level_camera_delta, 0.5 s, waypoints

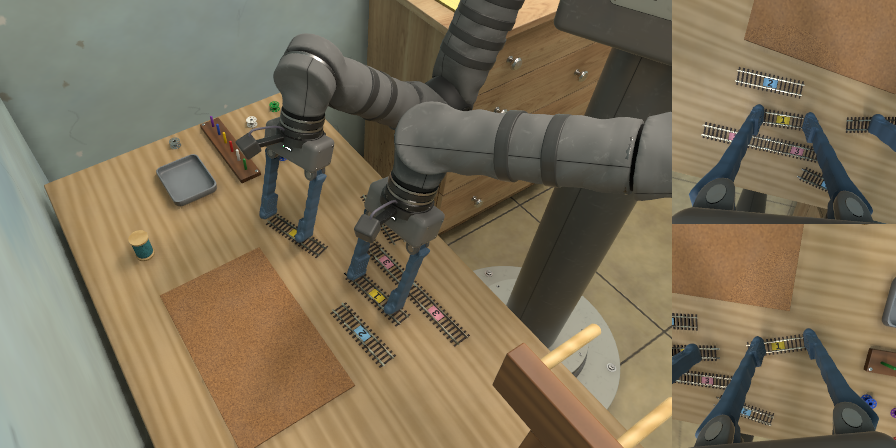R -89 696 589, -19 95 -24, -77 1 63, 62. L 50 695 462, -22 95 -20, -66 0 75, 62. Camera 732, -1 77 64, 100 1 0

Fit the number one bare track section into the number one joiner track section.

R500507501501500500500 L499506500500500501500
